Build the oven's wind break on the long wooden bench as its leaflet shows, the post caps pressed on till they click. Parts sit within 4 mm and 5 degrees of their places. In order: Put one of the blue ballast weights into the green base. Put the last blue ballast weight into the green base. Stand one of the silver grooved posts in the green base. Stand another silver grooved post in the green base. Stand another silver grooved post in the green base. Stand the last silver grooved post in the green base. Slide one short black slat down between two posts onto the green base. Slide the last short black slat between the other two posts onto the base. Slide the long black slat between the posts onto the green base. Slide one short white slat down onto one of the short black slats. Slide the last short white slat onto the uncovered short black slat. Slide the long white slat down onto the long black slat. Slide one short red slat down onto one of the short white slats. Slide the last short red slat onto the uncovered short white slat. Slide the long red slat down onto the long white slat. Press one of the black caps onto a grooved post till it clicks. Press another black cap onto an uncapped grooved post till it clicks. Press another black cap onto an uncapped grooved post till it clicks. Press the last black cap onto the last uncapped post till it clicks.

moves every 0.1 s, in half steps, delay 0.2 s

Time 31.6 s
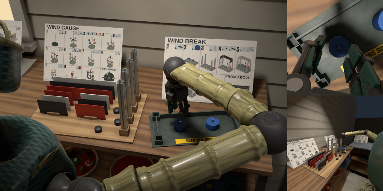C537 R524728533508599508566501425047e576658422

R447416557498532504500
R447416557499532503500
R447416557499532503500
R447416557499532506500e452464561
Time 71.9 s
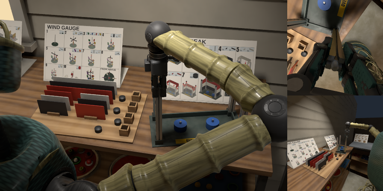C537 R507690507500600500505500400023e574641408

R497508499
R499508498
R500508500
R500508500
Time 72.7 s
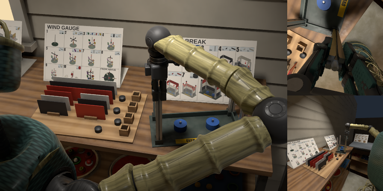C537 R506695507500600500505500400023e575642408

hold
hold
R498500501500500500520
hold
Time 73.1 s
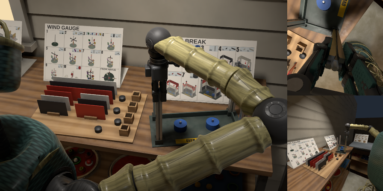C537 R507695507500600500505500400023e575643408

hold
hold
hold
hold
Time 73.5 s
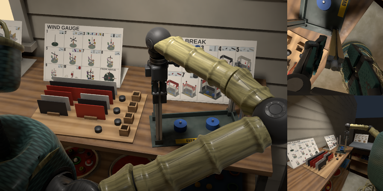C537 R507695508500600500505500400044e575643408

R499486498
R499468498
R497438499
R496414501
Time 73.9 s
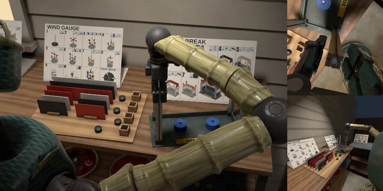C537 R507691507500600500505500400044e575641408

R485402510
R468412521499500498482e472458533
R443464538497504499500
R425518553498508501500
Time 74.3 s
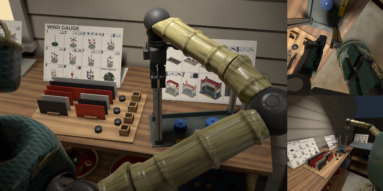C537 R504674509500600500505500400039e570633411

R418554557500510500500
R418562557502510499500
R418566554500508500500
R420566553501508502500e463510585
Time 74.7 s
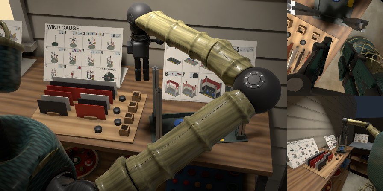C537 R487681521501600499498499400026e562629427

R420566553501508502500
R420566553503508501500
R418568554503508501500
R418566554501508502500
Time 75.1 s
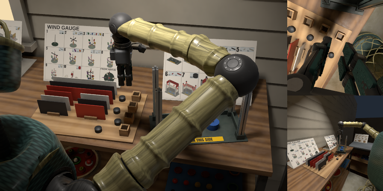C537 R470695532500600499492499400026e553630446

R420566553500508500500
R421566555500508500500
R418566554503508501500
R422568552503508501500
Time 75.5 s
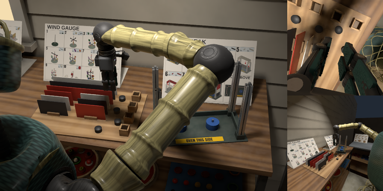C537 R453709544501600498487498401026e541633464

R428564548503508501500e443536567
R437562542501506502500e449536558
R460550527501504502500e468528538
R483536511
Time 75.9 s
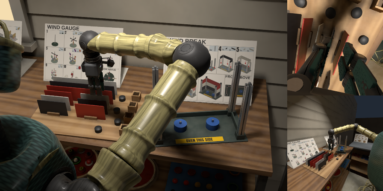C537 R438722554500600499481499402026e528640478

R497520502
hold
hold
hold
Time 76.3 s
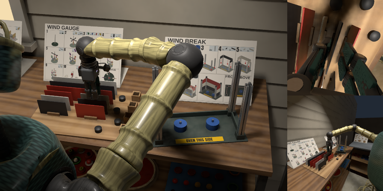C537 R436727556500600499480499402026e526643481

R502512499500500500496
R502524499
R500538500
R500542500
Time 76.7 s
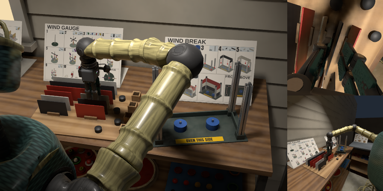C537 R436730556500600499480499402022e527644481

R499540498
R499530498
R499516498
hold
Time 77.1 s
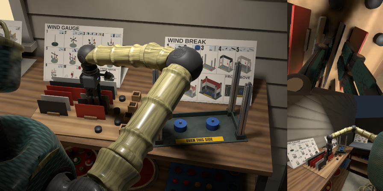C537 R436739555500600499480499402022e526648483

hold
R500500500500500500478
hold
hold
hold
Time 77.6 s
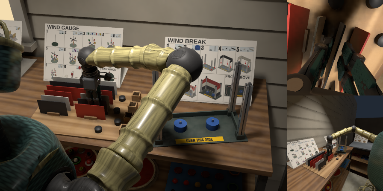C537 R436739555500600499480499402002e527648483

hold
hold
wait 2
R498486501
R500468500
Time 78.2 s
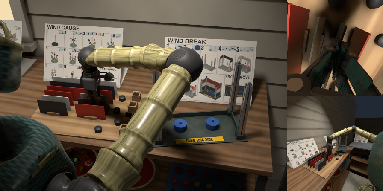C537 R436739555500600499480499402002e527648483

R504440499
R514418496
R534410494500510500500
R555412489500520500500
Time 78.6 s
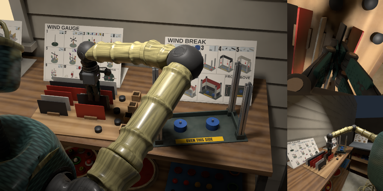C537 R437727555500600499480499402002e527642480

R570418487500522500500
R577418485500522500500
R577418485500524500500
R577418485499524498500
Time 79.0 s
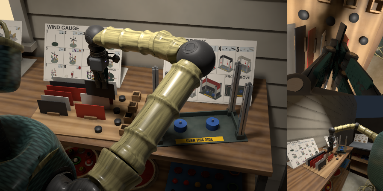C537 R451709553500600500466500406002e536633468

R577420485499524498500
R578418487500524500500
R579418486500524500500
R578418487499524498500
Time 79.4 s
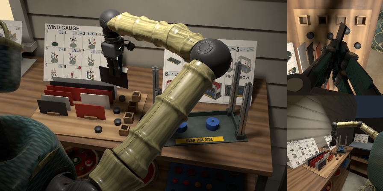C537 R468692550500600500449500414002e543626455

R578418487499524498500
R577420485499524498500
R583426483500524500500
R590436483500524500500
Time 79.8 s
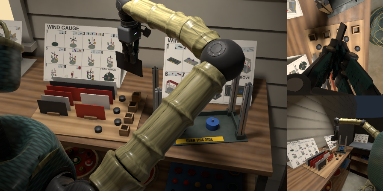C537 R485675546500600499435500424002e548620444

R599454482500524500500e528500452
R605470481499526498500e531508453
R609486480499524498500
R610494482499524498500
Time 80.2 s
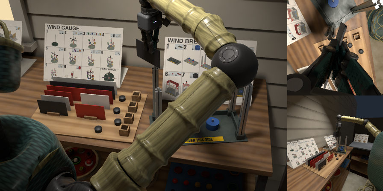C537 R509664542500600499421499439002e554620433

R612498481499524498500
R611500479500524500500
R609500480502524499500
R609500480501524497500
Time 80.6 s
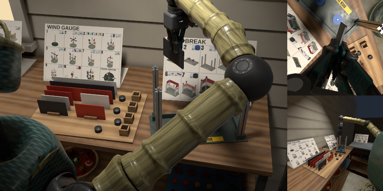C537 R530663538499600499412499452002e561623423

R609500480499524498500
R609502480500522500500
R611500479500522500500
R611500479501524497500
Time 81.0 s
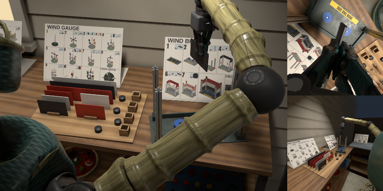C537 R554664534499600499405499468002e565626415

R609500480501524497500
R608500481499524498500
R599502482499522498500e512518492
R582508486501520497500
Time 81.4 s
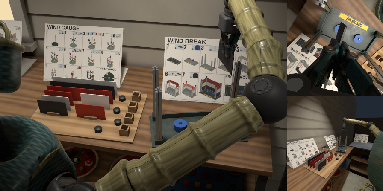C537 R578664529499600499401499486002e568629411

R549516491
R519520497
R503514501
R498506501500500500500
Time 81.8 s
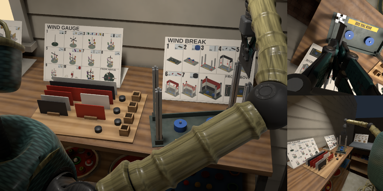C537 R590667527500600500400500495002e570632410

hold
hold
hold
hold
R496496501
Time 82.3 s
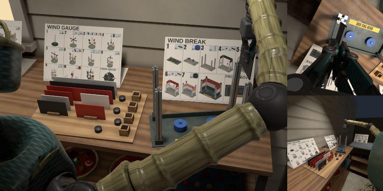C537 R590668527500600500400500495002e570632410

hold
hold
hold
hold
R498502501
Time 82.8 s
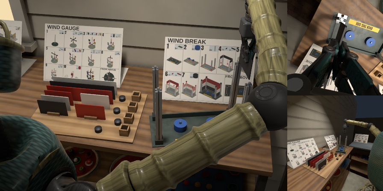C537 R590668527500600500400500495002e570632410

R498506501
R497510499
R497510499
R498508501
R498508501
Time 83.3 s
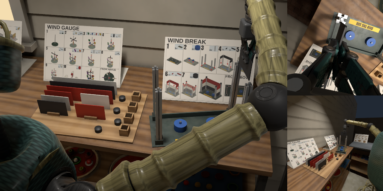C537 R590670527500600500400500495002e571633410

R498510501
R497508499
R497508499
R497506499
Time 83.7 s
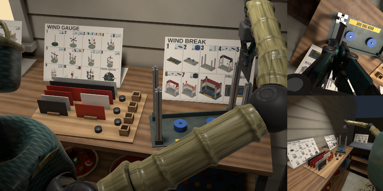C537 R590672527500600500400500495002e571634409

R500504500
hold
hold
hold
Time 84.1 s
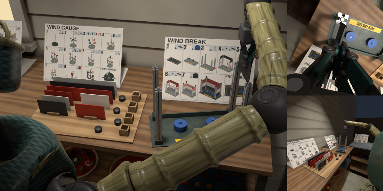C537 R590673527500600500400500495002e571634409

R497510499
R497528499
R498550501
R500566500
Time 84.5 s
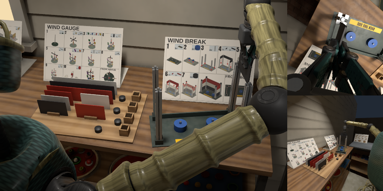C537 R590676527500600500400500494002e572635409

R500572500
R499574498
R497572499
R497574499
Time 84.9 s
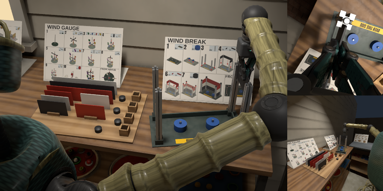C537 R590691527500600500400500495002e574641407

R498572501
R500572500
R500572500
R497572499
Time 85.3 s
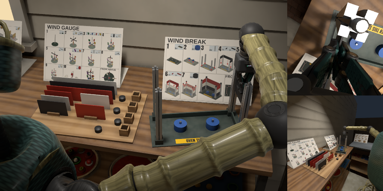C537 R590710527500600499400500495002e577646407

R497566499
R498560501
R502546499
R499534498
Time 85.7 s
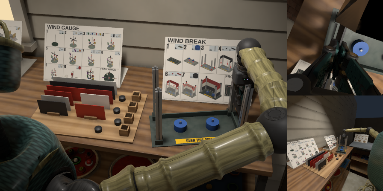C537 R590722527500600500400500495002e578651408

R497530499
R497530499e505518504
R498528501
R500522500
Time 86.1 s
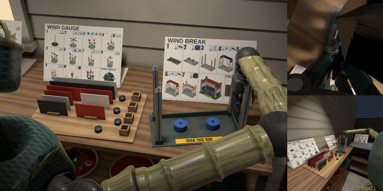C537 R590730527500600500400500495002e579654408

R497512499
R497502499
hold
hold
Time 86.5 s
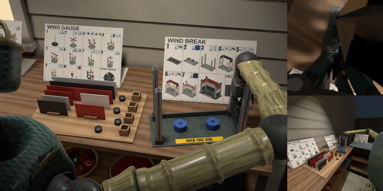C537 R590733527500600500400500495002e579656408

hold
hold
R498498501500500500510
hold
hold
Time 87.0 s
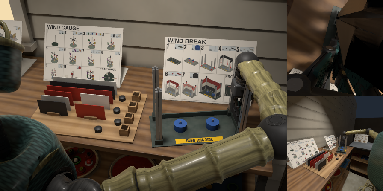C537 R590733527500600500400500495007e579656408

hold
hold
hold
hold
